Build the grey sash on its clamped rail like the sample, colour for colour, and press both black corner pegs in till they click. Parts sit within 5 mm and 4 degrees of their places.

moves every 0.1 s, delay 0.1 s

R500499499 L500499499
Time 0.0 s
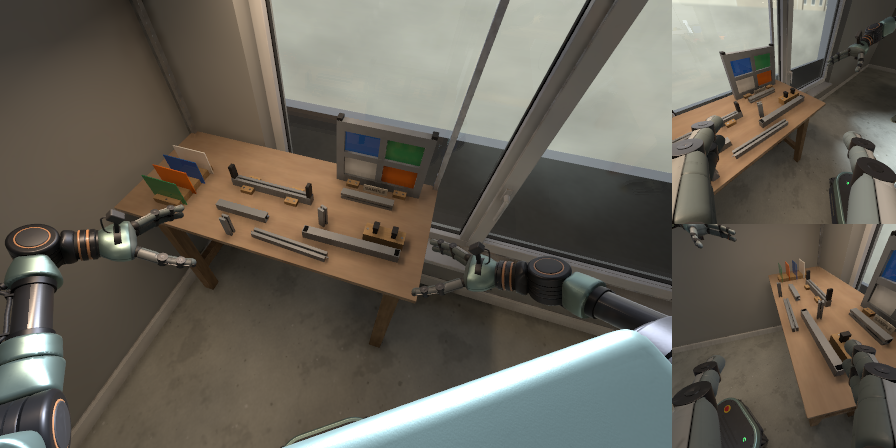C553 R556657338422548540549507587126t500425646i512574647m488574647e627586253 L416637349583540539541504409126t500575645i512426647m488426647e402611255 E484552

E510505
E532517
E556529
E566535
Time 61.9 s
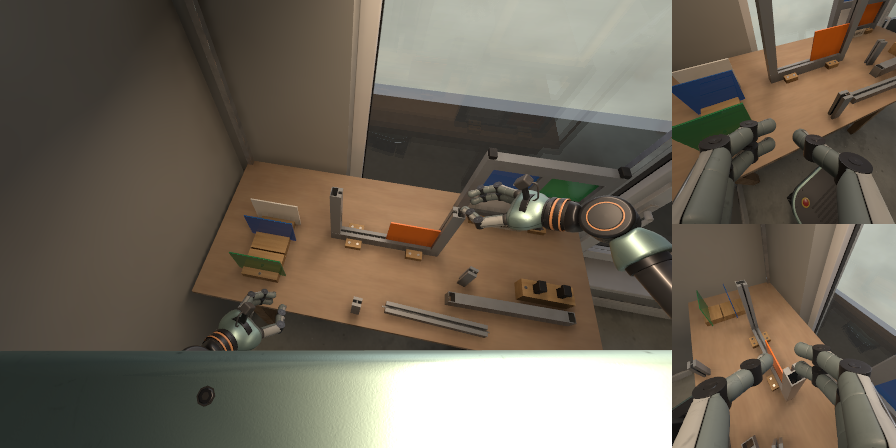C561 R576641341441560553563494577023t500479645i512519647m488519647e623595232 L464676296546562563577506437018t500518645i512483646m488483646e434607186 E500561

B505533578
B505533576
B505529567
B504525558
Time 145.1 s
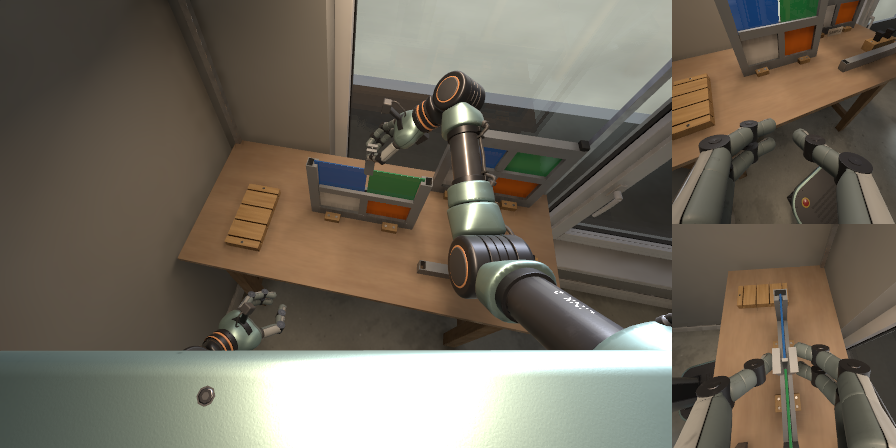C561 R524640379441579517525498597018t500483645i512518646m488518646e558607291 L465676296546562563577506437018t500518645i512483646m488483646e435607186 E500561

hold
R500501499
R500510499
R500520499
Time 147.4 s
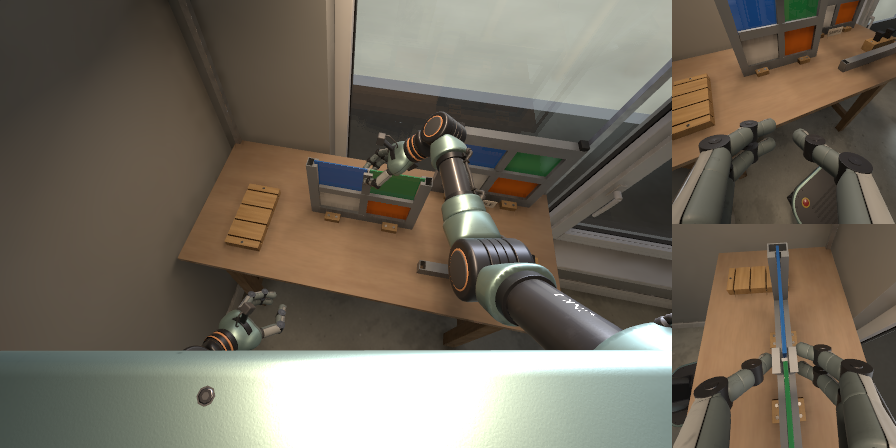C561 R524663379441579517525498597023t500480645i512520646m488520646e558608290 L465676296546562563577506437018t500518645i512483646m488483646e435607186 E500561

Rt500493500m500506500
Rt500495500
hold
hold
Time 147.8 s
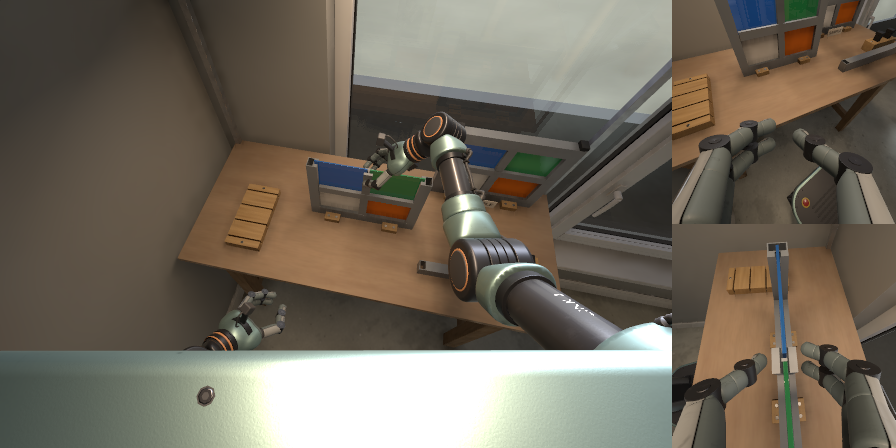C561 R524663379441579517525498597038t500472645i512527646m488527646e558608290 L465676296546562563577506437018t500518645i512483646m488483646e435607186 E500561

hold
R505488498
R511477496t500495500i500505500m500504500
R522471491500501500500t500494500i500506500m500506500
R531471486499502499500
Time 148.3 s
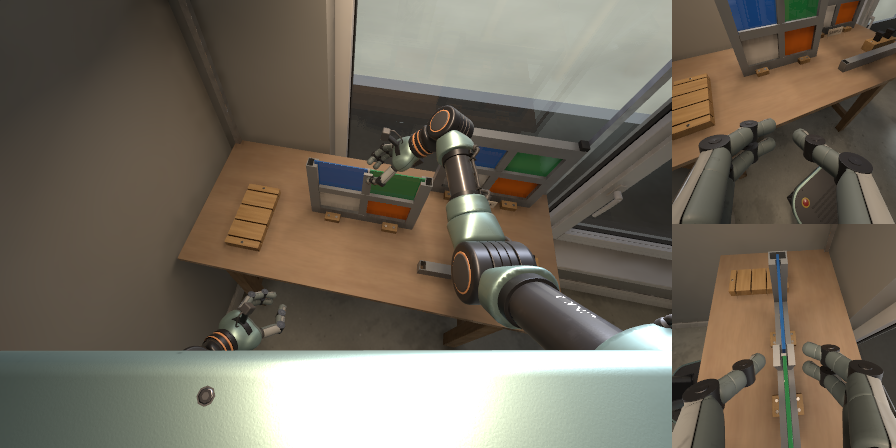C561 R527657378442579517526498597042t500470645i512529646m488529646e559609289 L465676296546562563577506437018t500518645i512483646m488483646e435607186 E500561

R541473480498502498500
R546477475498502497500
R548486471498501497500
R548494470498500497500
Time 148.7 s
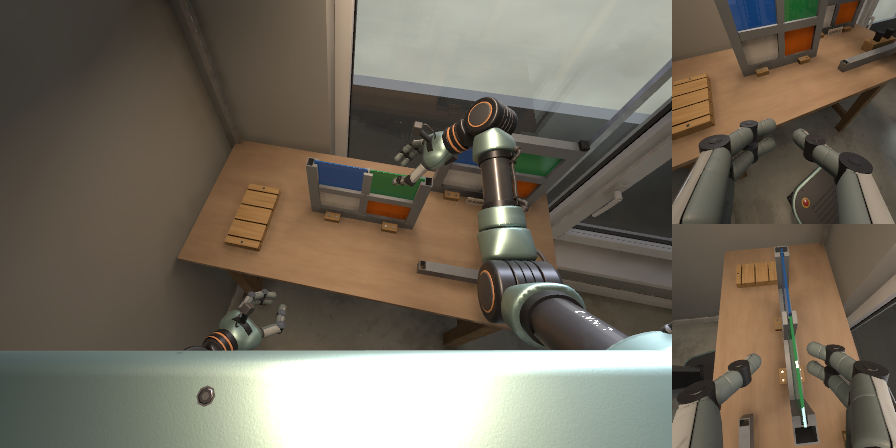C561 R546647368445582517529499596050t500466645i512533646m488533646e573614280 L465676296546562563577506437018t500518645i512483646m488483646e435607186 E500561

R549503468497500496500
R547510468497500496500
R543518469497499496500
R541525470497499497500
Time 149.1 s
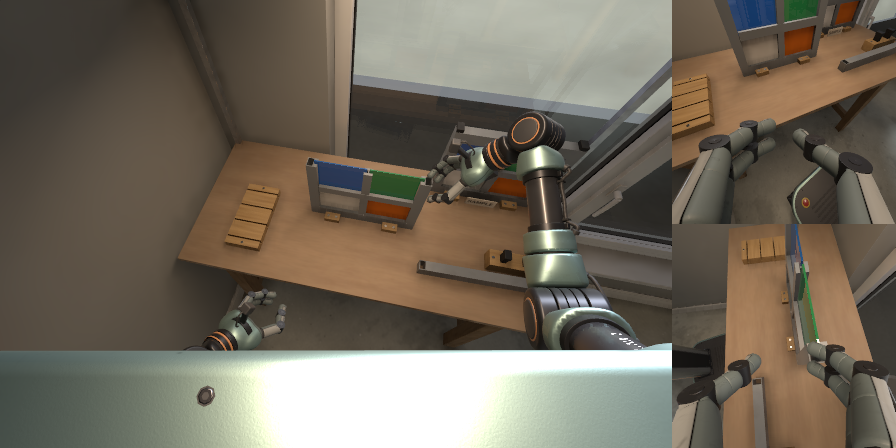C561 R565651355450585514528501596050t500466645i512533646m488533646e588615269 L465676296546562563577506437018t500518645i512483646m488483646e434607186 E500561

R538531471498499497500
R537535471498499496500
R533537472499498496500
R530538473499498497500
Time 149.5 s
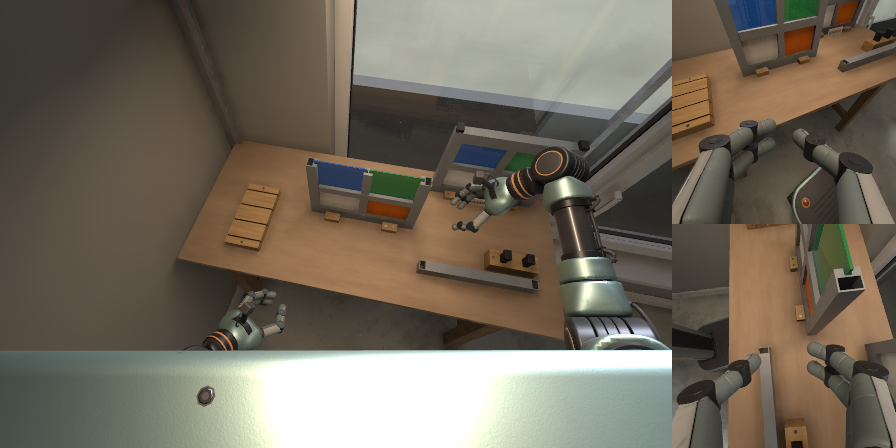C561 R580665344454588510527503596050t500466645i512533646m488533646e598614259 L465676296546562563577506437018t500518645i512483646m488483646e434607187 E500561

R529542473499498497500
R529543474499498497500
R527544475500498497500
R525544477501498497500
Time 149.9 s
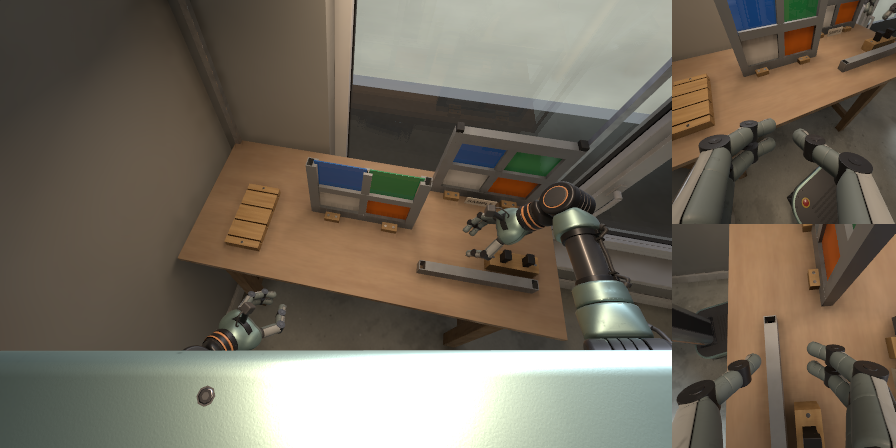C561 R591680334456590508524503597050t500466645i512533646m488533646e601614253 L465676296546562563577506437018t500518645i512483646m488483646e434607187 E500561

R521539480501498497500
R517532482501498497500
R513523486
R509515490501499498500
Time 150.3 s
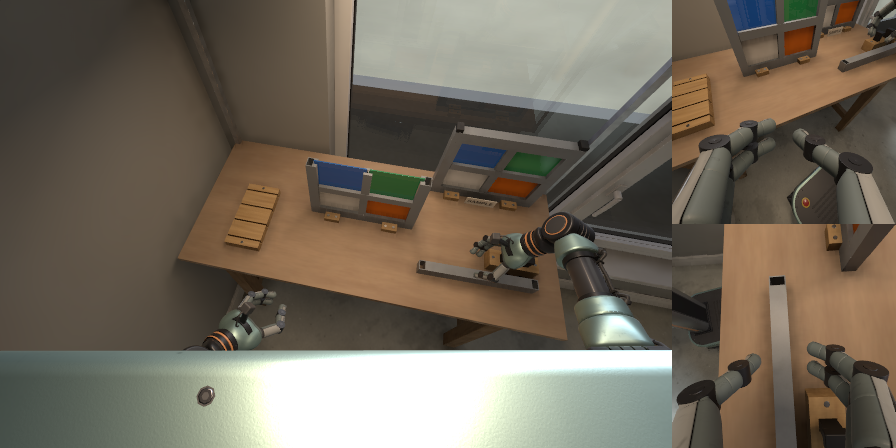C561 R599696326459591508522501598050t500466645i512533646m488533646e601614251 L465676296546562563577507437018t500518645i512483646m488483646e434607187 E500561

R505507495
hold
hold
hold
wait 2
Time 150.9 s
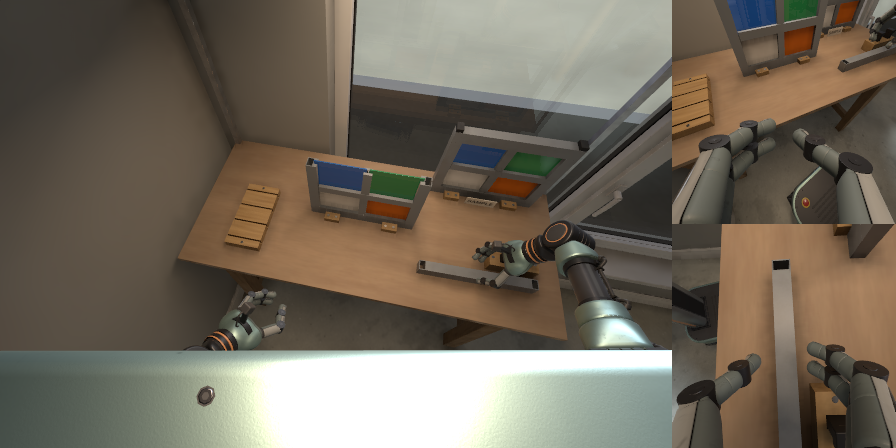C561 R601699324460591508521500598050t500466645i512533646m488533646e601614250 L465676296546562563577506437018t500518645i512483646m488483646e434607187 E500561

hold
R498499500
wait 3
R496510501
R493522502t500504500i500496500m500496500
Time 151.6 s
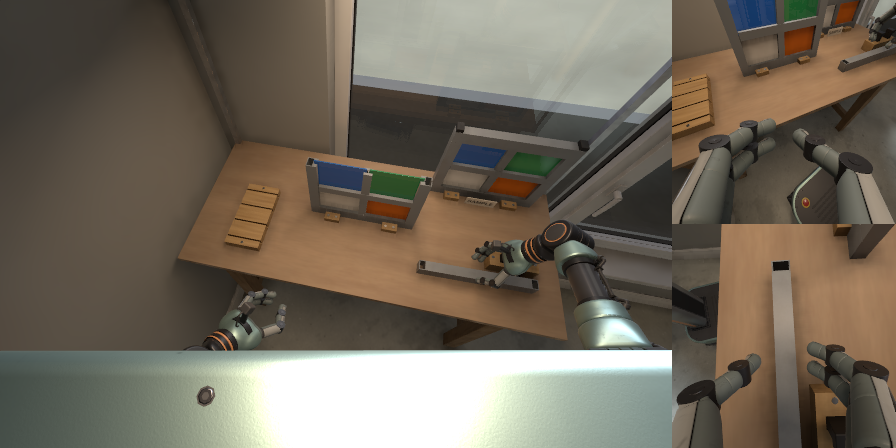C561 R601699325460591508521500598050t500466645i512533646m488533646e601615250 L465676296546562563577506437018t500518645i512483646m488483646e435607187 E500561

R490529502t500505500m500495500
R492527502i500495500
R493522501i500498500m500498500
R495514500501499499500t500510498i500492499m500493499
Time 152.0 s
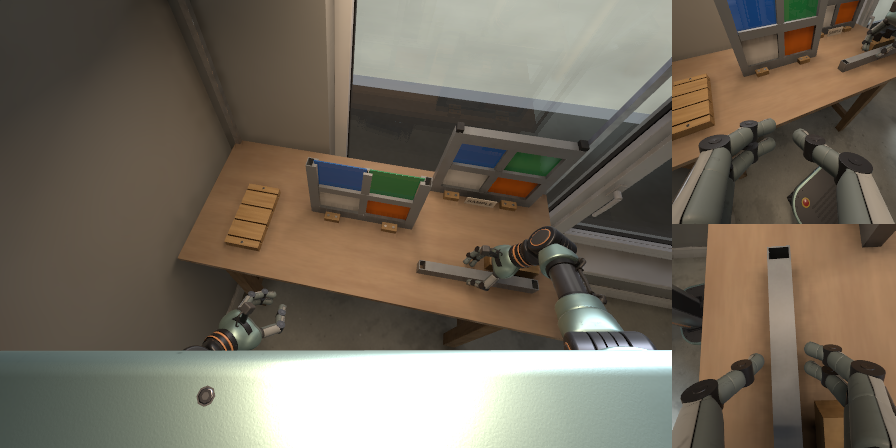C561 R598711326460591508521501598042t500470645i512529646m488529646e594616259 L465676296546562563577507437018t500518645i512483646m488483646e435607186 E500561

R497507499t500503500i500498500m500498500
Rt500509498i500493499m500493499
Rt500496501i500502501m500502501
hold
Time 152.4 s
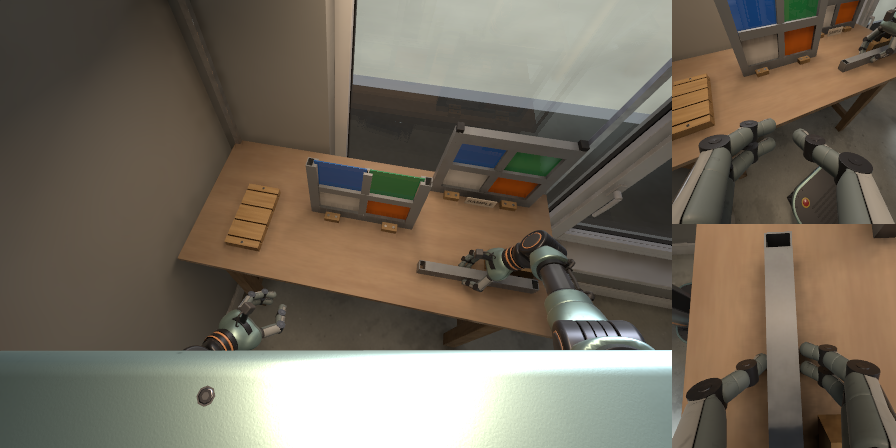C561 R597714326460591508520500598030t500477644i512524646m488524646e593616260 L465676296546562563577506437018t500518645i512483646m488483646e435607187 E500561

Rt500494501
Ri500502500
Rt500504500i500495500m500495500
hold
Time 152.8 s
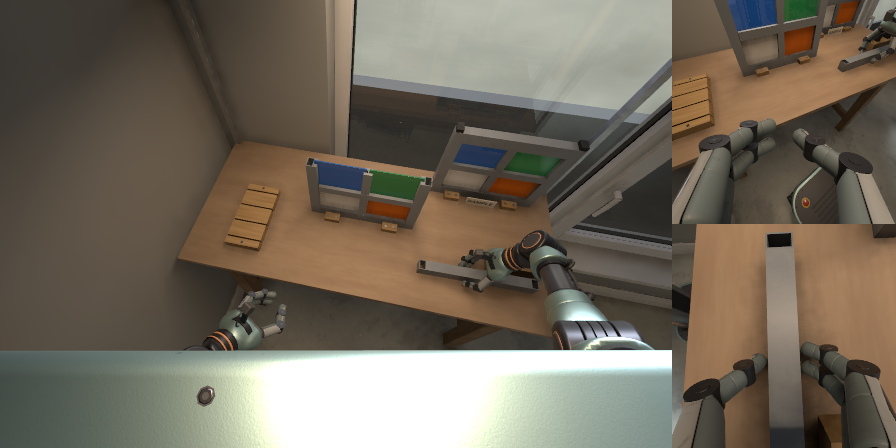C561 R597714326460591508520500598038t500472645i512527647m488527647e593616260 L465676296546562563577506437018t500518645i512483646m488483646e435607186 E500561

Rm500494500
Rt500505500i500495500m500494500
Rt500504500i500499500m500494500
Rt500505498i500495498m500495498
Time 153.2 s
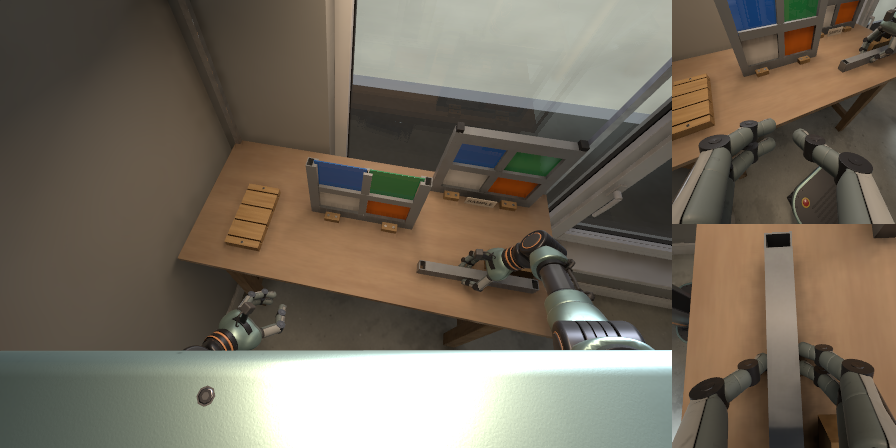C561 R597714326460591508520500598027t500477646i512521647m488521647e593616260 L465676296546562563577506437018t500518645i512483646m488483646e435607187 E500561

Rt500519492i500485494m500485494
Rt500531484i500475489m500476489
Rt500534481i500473488m500473487
Rm500473488
hold
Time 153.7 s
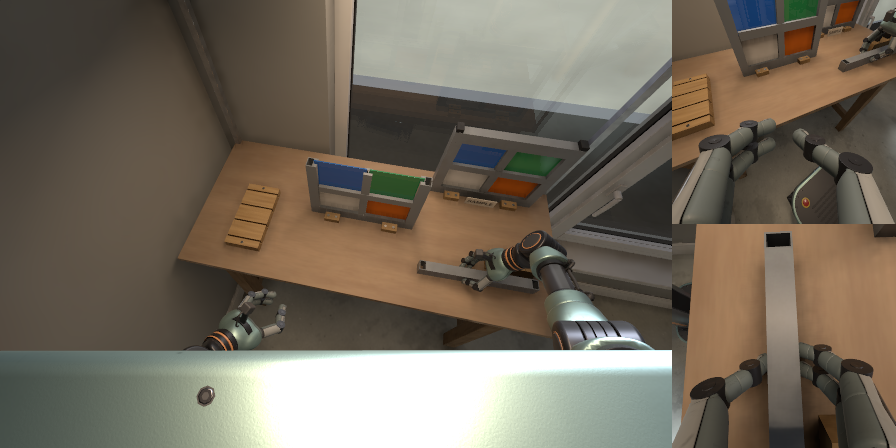C561 R597714326460591508520500598023t500479644i512520646m488520646e593616260 L465676296546562563577506437018t500518645i512483646m488483646e434607186 E500561

Rt500532483m500472488
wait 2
R497493501498501500500
R493485504496502499500
R483475508494504499500
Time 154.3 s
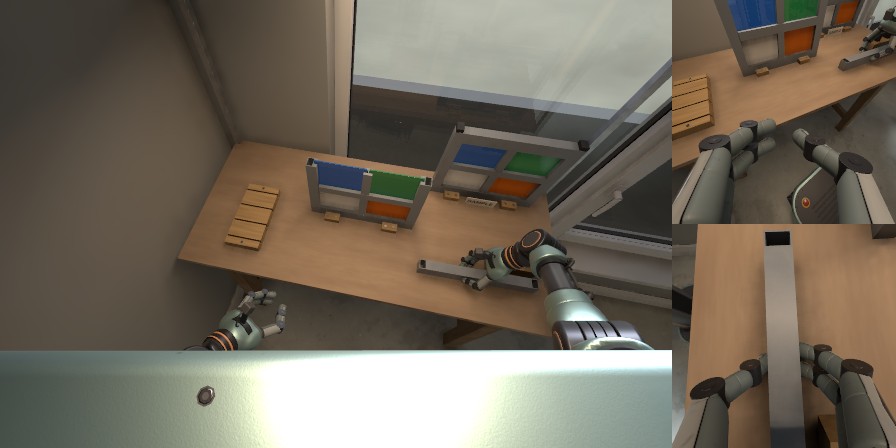C561 R596712326460592507521502598023t500479644i512520646m488520646e593616260 L465676296546562563577507437018t500518645i512483646m488483646e434607186 E500561

R472467512492504499500
R465461514491504500500
R462458515492504500500
R462459514493503501500
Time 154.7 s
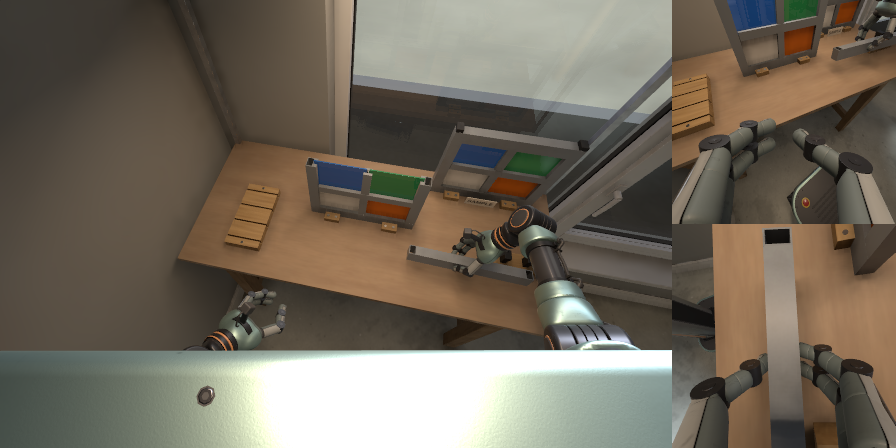C561 R583697332461592498527513595023t500479644i512520646m488520647e589618259 L465676296546562563577507437018t500518645i512483646m488483646e434607186 E500561

R463460514495503501500
R462459515496502501500
R463461514497502501500
R462461515497502501500
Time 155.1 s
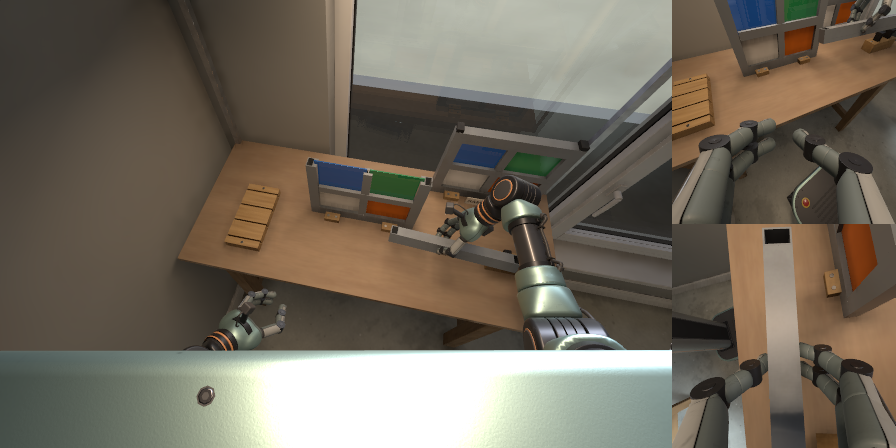C561 R570683338460592494530519594023t500479644i512520646m488520647e584620262 L465676296546562563577506437018t500518645i512483646m488483646e435607186 E500561

R461461517498502501500
R462463518499501501500
R462463518501501501500
R462464519502501501500
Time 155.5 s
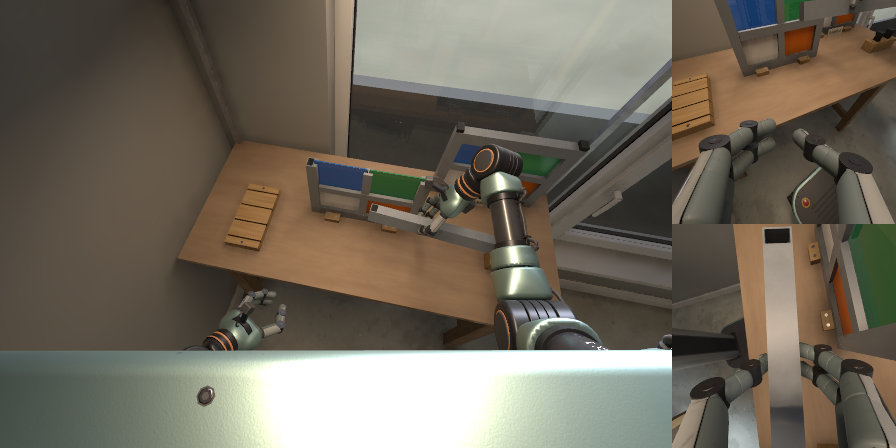C561 R553666346459591494532521592023t500480644i512520646m488520647e572619270 L465676296546562563577506437018t500518645i512483646m488483646e435607186 E500561

R462465521502500501500
R462466524504499501500
R463469525505499501500
R463471528506499501500m500471486
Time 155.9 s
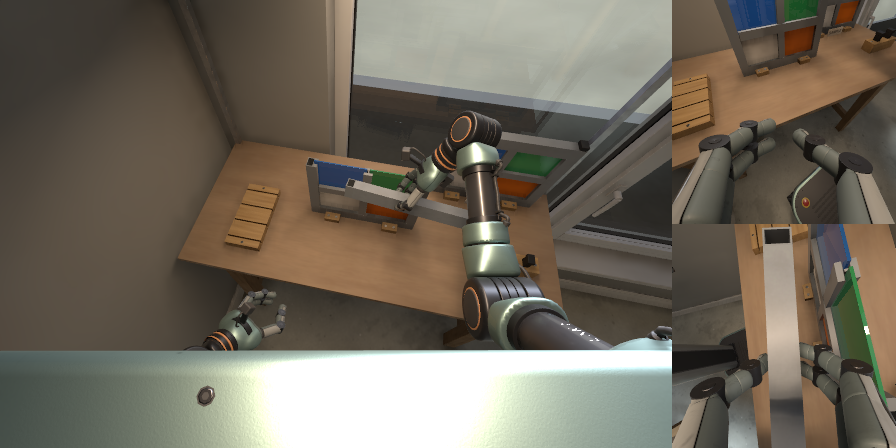C561 R537653356457590498532517593023t500480644i512520646m488520647e561616279 L465676296546562563577506437018t500518645i512483646m488483646e435607186 E500561

R464474531507498501500
R464478535509497500500
R468483535509496500500
R472489534508496499500
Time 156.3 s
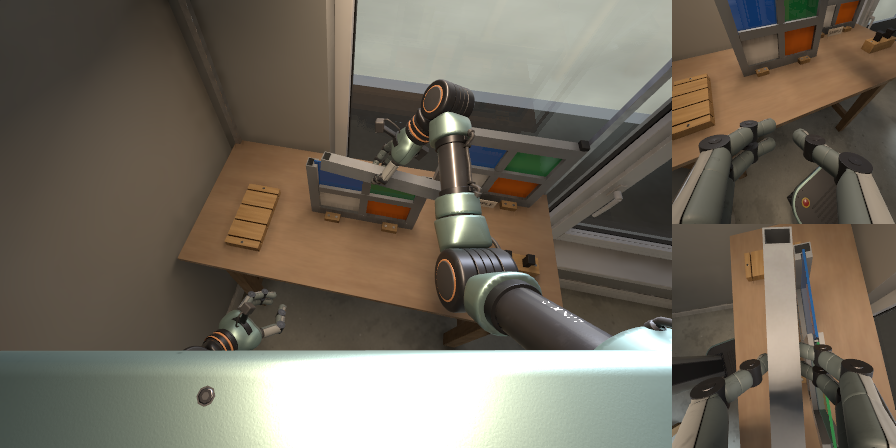C561 R525645369457590505528508596023t500479644i512520646m488520646e553611287 L465676296546562563577506437018t500518645i512483646m488483646e435607186 E500561

R479495529507496498500
R486500521505497497500
R492502513504498496500
R497502504
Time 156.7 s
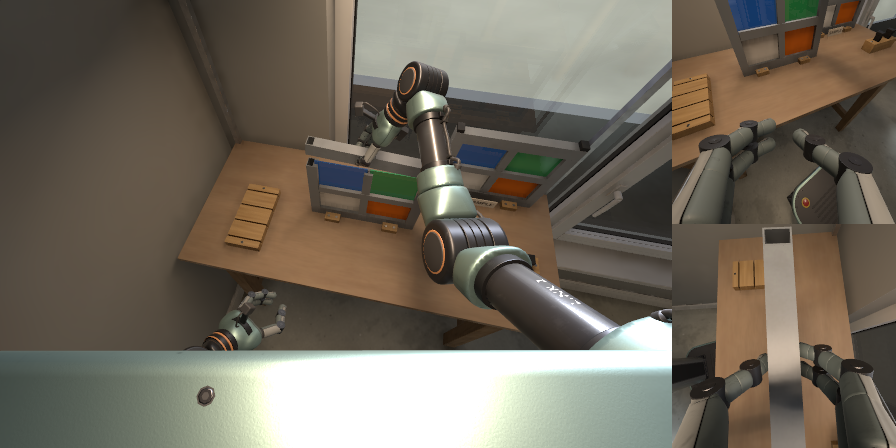C561 R517644381460591511523499597023t500479644i512520646m488520646e547601296 L465676296546562563577506437018t500518645i512483646m488483646e435607186 E500561

R499500500
hold
hold
hold
R501498499500500499500
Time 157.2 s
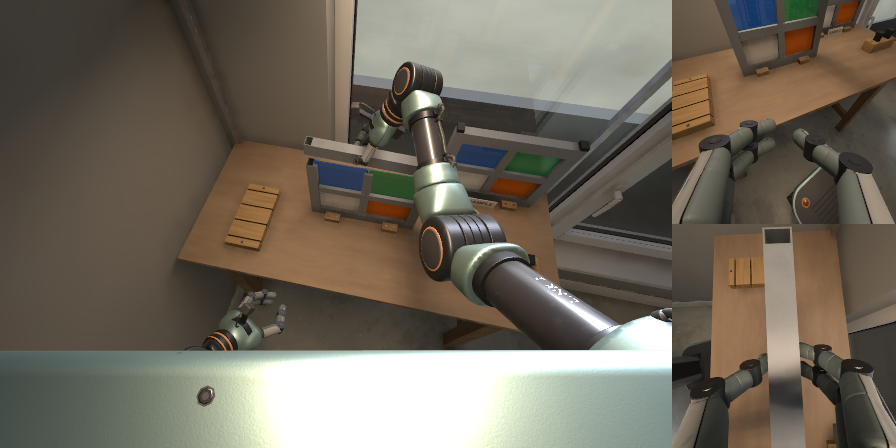C561 R516645382461591511523498597023t500479644i512520646m488520646e546601296 L465676296546562563577506437018t500518645i512483646m488483646e435607186 E500561

R501499498
R500504498500500498500
R499510498499500497500
R499512498499500497500
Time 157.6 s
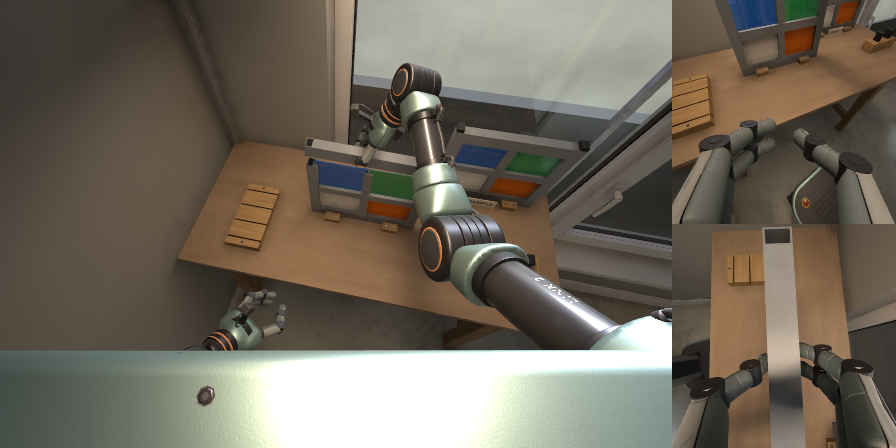C561 R516646381462592511523498597023t500479644i512520646m488520646e546601296 L465676296546562563577506437018t500518645i512483646m488483646e435607186 E500561

R500510498500500498500
R500509498
R500508498
R501507499
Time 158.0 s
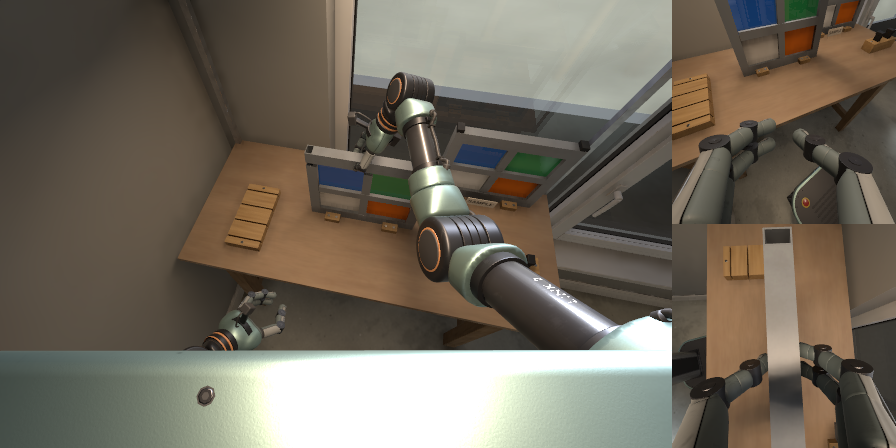C561 R516651381464593510523498597023t500479644i512520646m488520646e545601296 L465676296546562563577506437018t500518645i512483646m488483646e435607186 E500561

R501505499
hold
hold
hold
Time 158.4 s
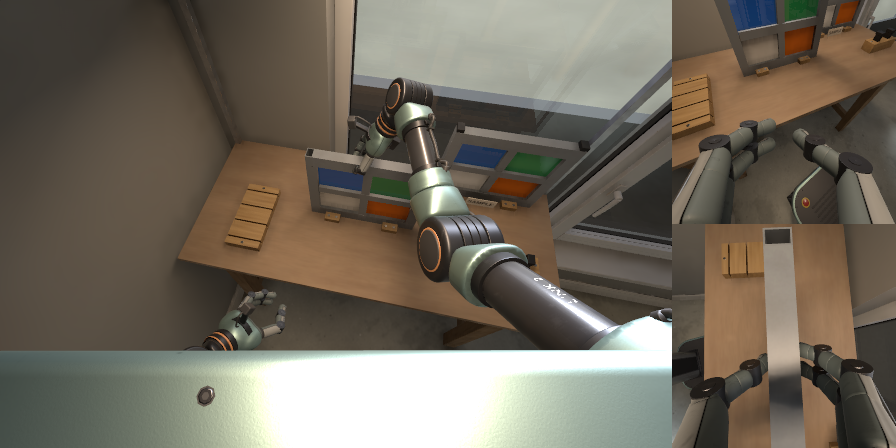C561 R516653381464593511523498597023t500479644i512520646m488520646e545601296 L465676296546562563577506437018t500518645i512483646m488483646e435607186 E500561

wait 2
R501499498
hold
R502498498
hold
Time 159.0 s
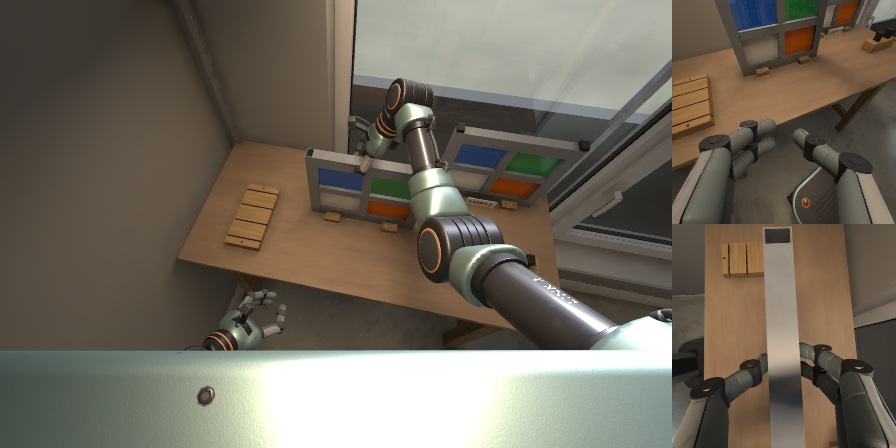C561 R516654381464593511523498597023t500479644i512520646m488520646e545601296 L465676296546562563577506437018t500518645i512483646m488483646e435607186 E500561

hold
hold
R500500499
R500501499
hold
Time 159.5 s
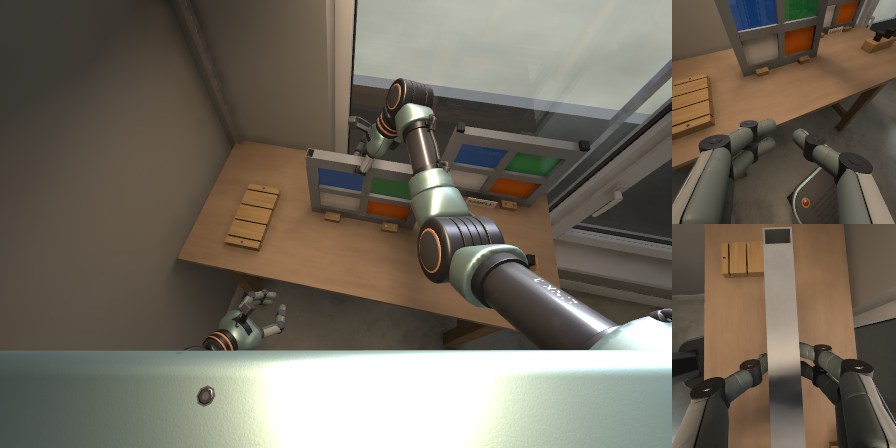C561 R517654381464593511523498597023t500479644i512520646m488520646e545601296 L465676296546562563577506437018t500518645i512483646m488483646e435607186 E500561

hold
Rt500517493i500486495m500484494
Rt500499500i500499500m500499500
Rt500499500i500501500m500501500
Rt500498500i500503500m500503500
Rt500498500i500504500m500504500
Rt500493500i500508500m500509500
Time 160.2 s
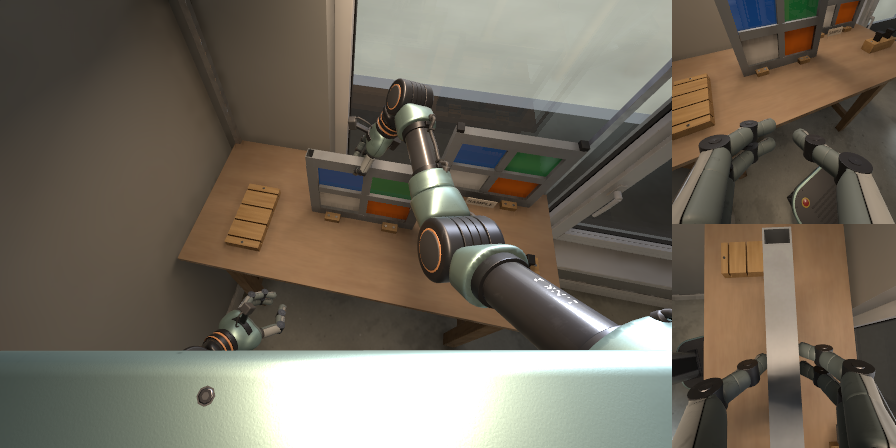C561 R517654381464593511523498597028t500477644i512522646m488522647e545601296 L465676296546562563577506437018t500518645i512483646m488483646e435607186 E500561

Rt500492501
Rt500495501
Rt500497501
hold
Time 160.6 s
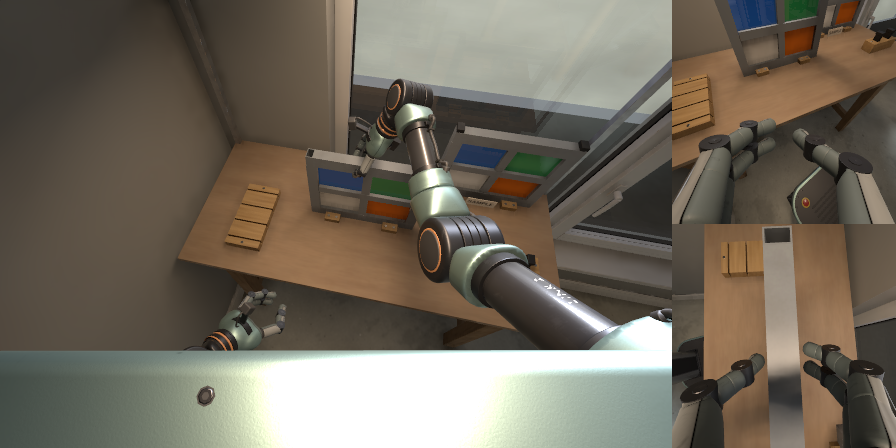C561 R517654381465593510523498597043t500469645i512529646m488530647e545601296 L465676296546562563577506437018t500518645i512483646m488483646e435607186 E500561

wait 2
R503488498
R507476496500501500500t500501500m500499500
R513464494499505500500t500505499i500497500m500496499
R521461491498509500500t500502500i500498501m500497500
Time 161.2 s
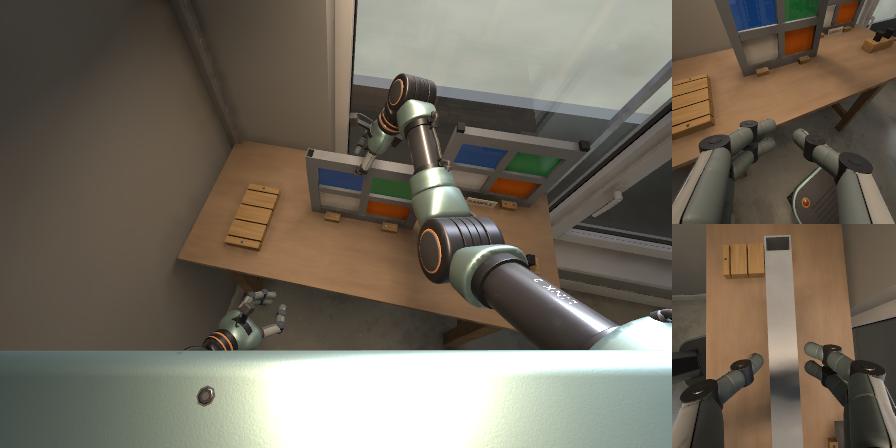C561 R518649381465593511523498597044t500469646i512530646m488531647e546602295 L465676296546562563577506437018t500518645i512483646m488483646e435607186 E500561

R533465488498513500500t500506499i500495500m500495499
R544475484497517499500t500499500i500500501m500500501
R552487482497519499500t500499500i500501500m500501500
R555497482498520499500
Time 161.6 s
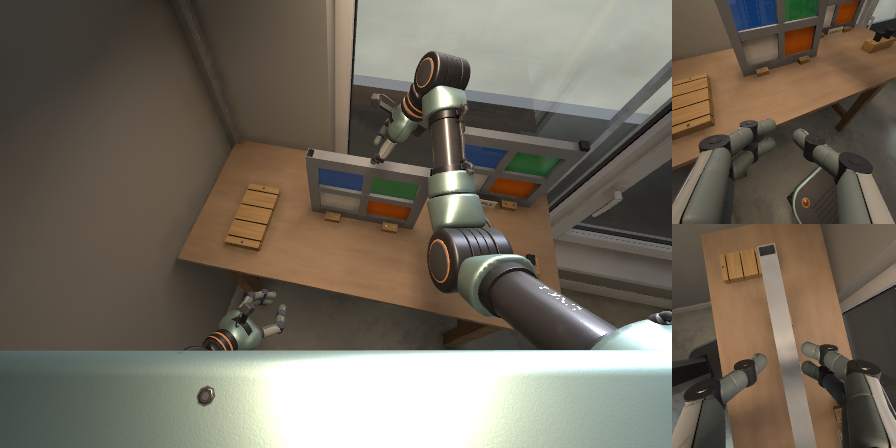C561 R530636376467593514540500592036t500473645i512526647m488527646e551606292 L465676296546562563577506437018t500518645i512483646m488483646e435607186 E500561

R556506482499520499500i500501500
R555511482499520499500
R552515482500519499500
R550517482500518499500
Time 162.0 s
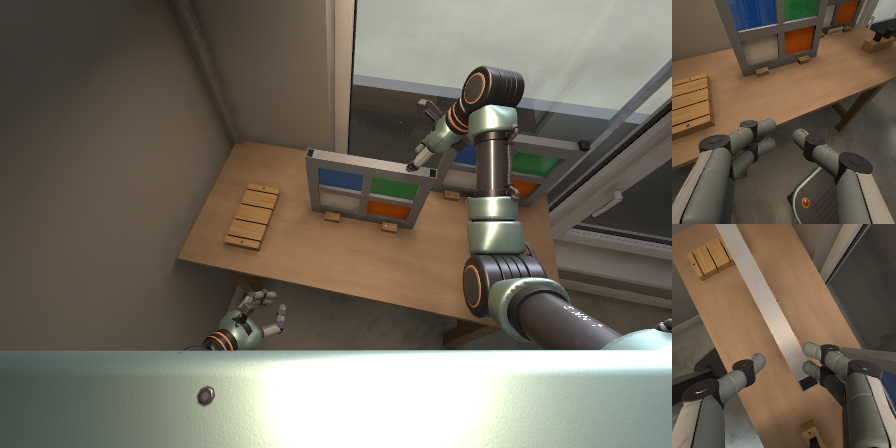C561 R552638369473594521564501576040t500471645i512528647m488528647e566613283 L465676296546562563577506437018t500518645i512483646m488483646e435607186 E500561

R550520482500518499500
R550521482499519499500
R550524481499519498500
R548524482500518498500
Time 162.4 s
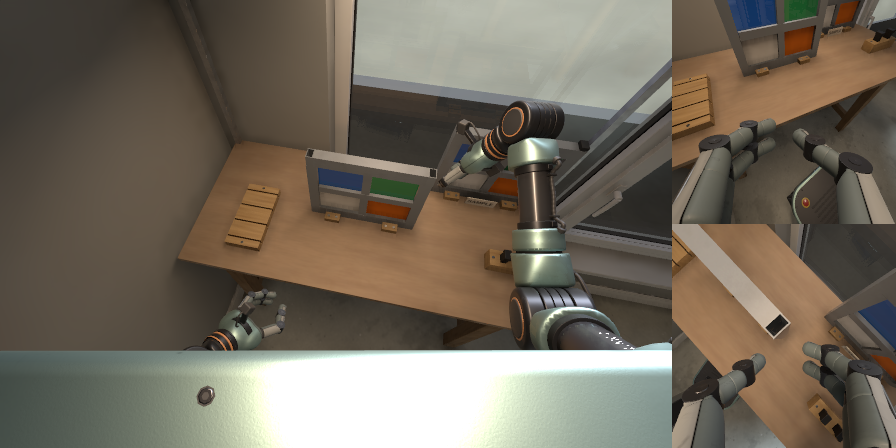C561 R576647361482595527584500554040t500471645i512528647m488528647e586616268 L465676296546562563577506437018t500518645i512483646m488483646e435607186 E500561

R547525481500518499500
R546525481500519499500
R546526480500519498500
R545527480499519498500
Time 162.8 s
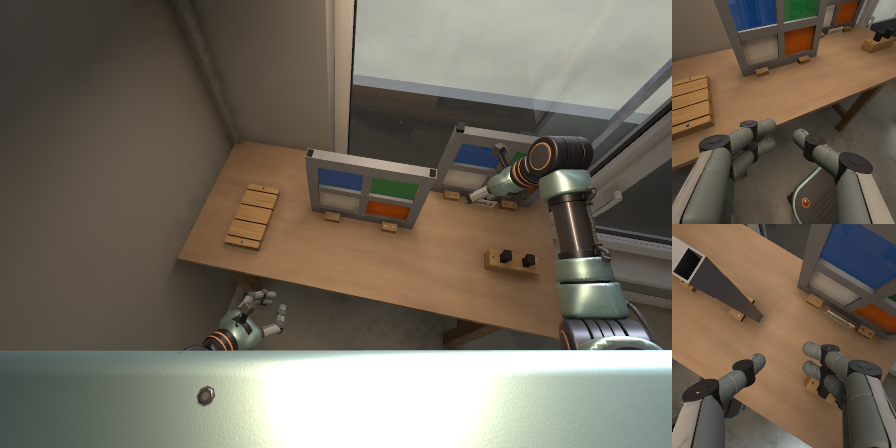C561 R596658354492595530595499530040t500471645i512528647m488528647e599614256 L465676296546562563577506437018t500518645i512483646m488483646e434607186 E500561

R545527480499519498500
R545528479499520498500
R544527478500519498500
R543526477499519498500
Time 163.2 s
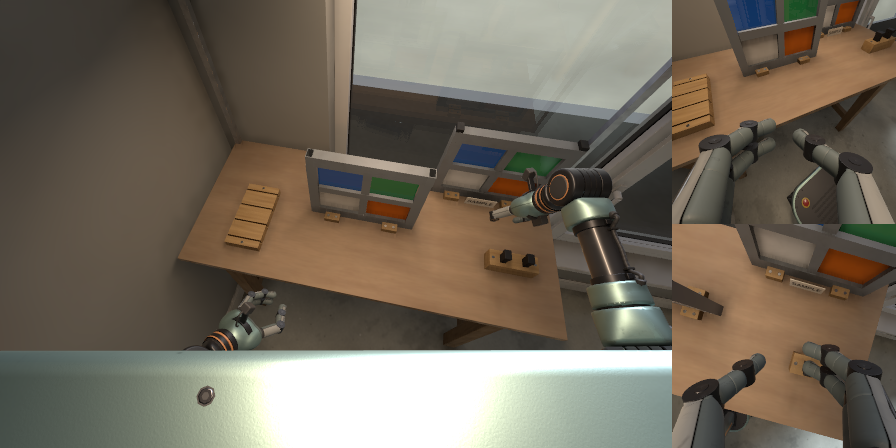C561 R614670345502596530600497503040t500471645i512528647m488528647e607611248 L465676296546562563577506437018t500518645i512483646m488483646e434607187 E500561

R542526475499519498500
R541525474499518499500
R536521474500511500500
R529515477502503501500
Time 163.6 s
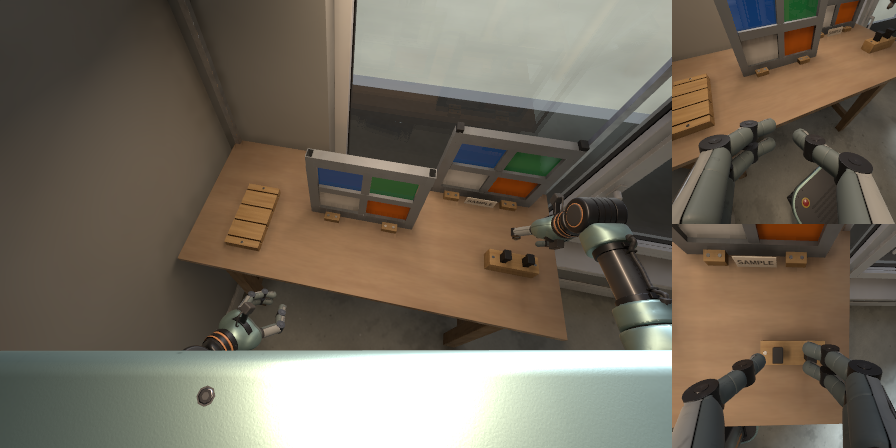C561 R632681335510596527597496477040t500471645i512528647m488528647e612607242 L465676296546562563577506437018t500518645i512483646m488483646e434607187 E500561

R521512482504499501500
R514509489504499501500
R507505494503500501500
hold
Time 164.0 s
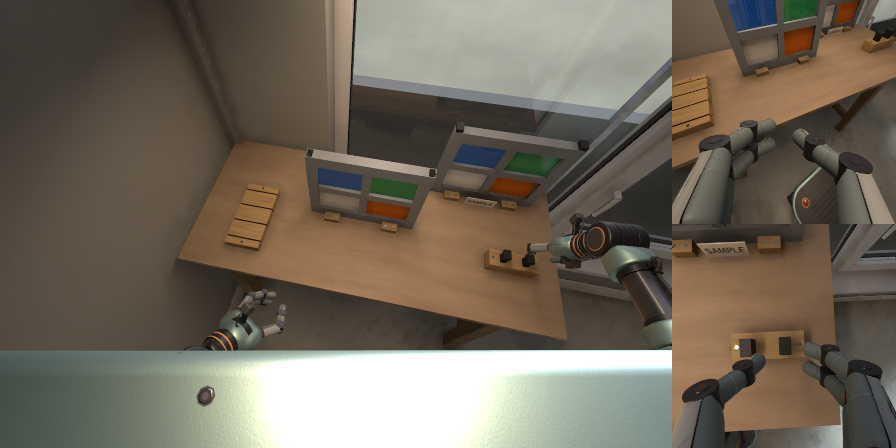C561 R640686329509595531597498477040t500471645i512528647m488528647e615604238 L464676296546562563577507437018t500518645i512483646m488483646e434607187 E500561

hold
hold
hold
hold
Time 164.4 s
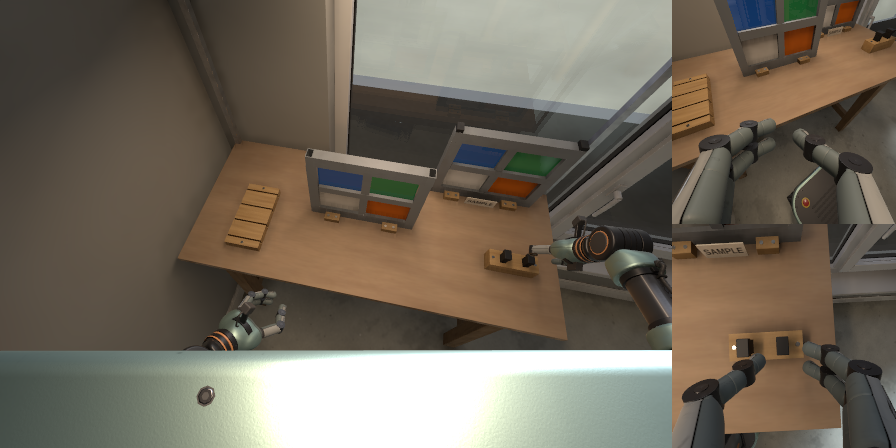C561 R640686328509594532597499477040t500471645i512528647m488528647e616604238 L465676296546562563577507437018t500518645i512483646m488483646e434607187 E500561

hold
R498499500
R497499501
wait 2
R499499499
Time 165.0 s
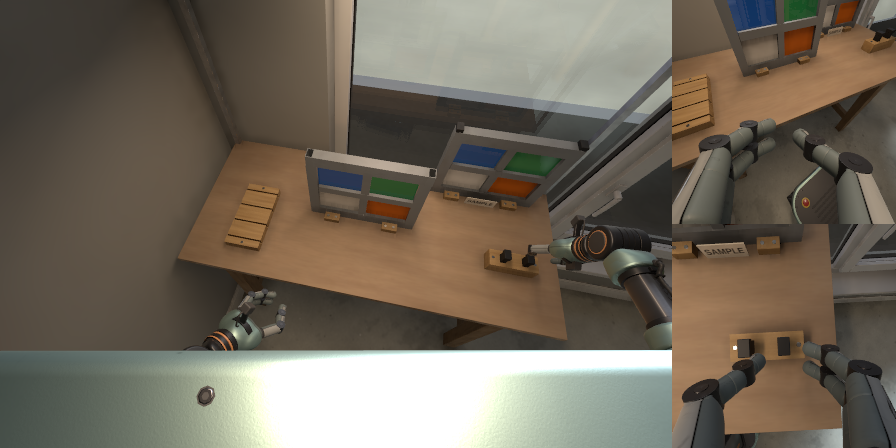C561 R640686329509594532597499477040t500471645i512528647m488528647e615604238 L465676296546562563577507437018t500518645i512483646m488483646e434607187 E500561

R499501499
R500510501
R500521504t500503500i500495500m500496500
R499527506t500504500m500495500
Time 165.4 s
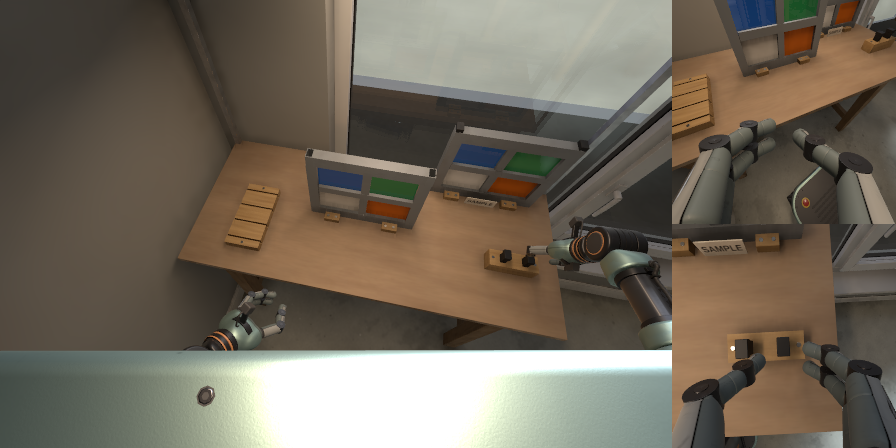C561 R640689329508595532597499477040t500471645i512528647m488528647e614605239 L465676296546562563577507437018t500518645i512483646m488483646e434607187 E500561

R499528506500500500500t500504500i500495500m500495500
R500523505m500498500
R500515503t500510497i500491497m500492498
R500507501t500503499i500497499m500497499
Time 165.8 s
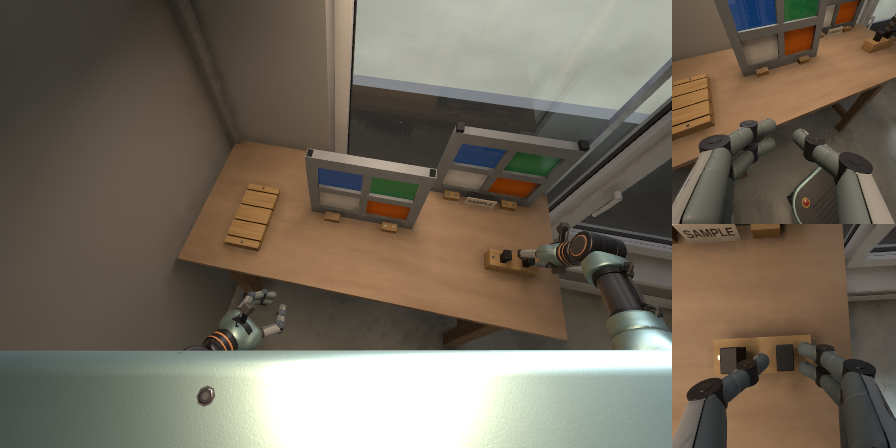C561 R640700331508595531597499477031t500475645i512523647m488523646e608610246 L465676296546562563577507437018t500518645i512483646m488483646e434607186 E500561

Rt500508498i500493498m500493498
R500499499t500496502i500504501m500503501
hold
hold
